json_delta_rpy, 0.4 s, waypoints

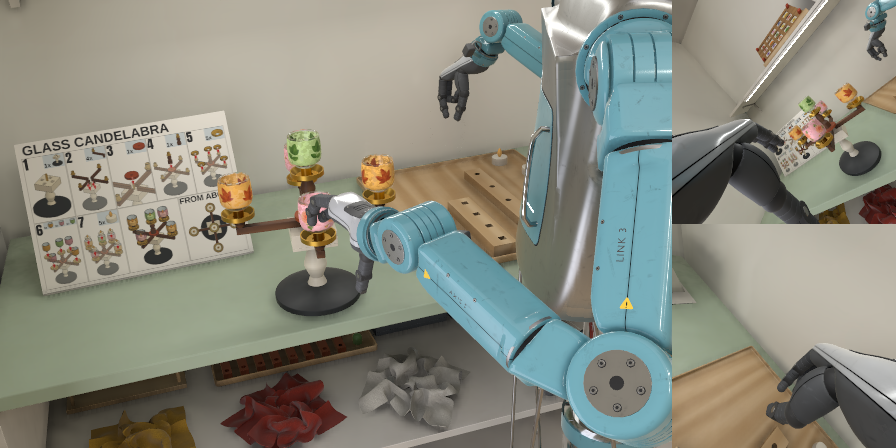R 270 -663 188, 11 21 -97, 70 -71 -8, 10, tips 15 29 125, 15 64 125, 6 44 74. L 389 107 254, 38 -42 -83, -55 61 -56, 96, tips 15 12 123, 21 -106 124, 4 -106 125. Base. Camera 195 1049 763, 18 -88 -44, -98 -17 -8

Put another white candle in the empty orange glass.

{"right": {"position": {"x": -137.8, "y": -70.7, "z": -1.4}, "rotation": {"roll": -9.1, "pitch": 4.9, "yaw": -7.1}, "thumb": {"thumb_x": 0.0, "thumb_y": -0.3, "thumb_z": -0.8}, "index": {"index_x": -0.1, "index_y": -0.5, "index_z": -0.1}, "middle": {"middle_x": -0.1, "middle_y": 0.1, "middle_z": 0.2}}, "left": {"position": {"x": 0.3, "y": 0.2, "z": -0.1}}, "base": {"forward": -0.1, "left": -0.1, "turn_left": 0.0}}
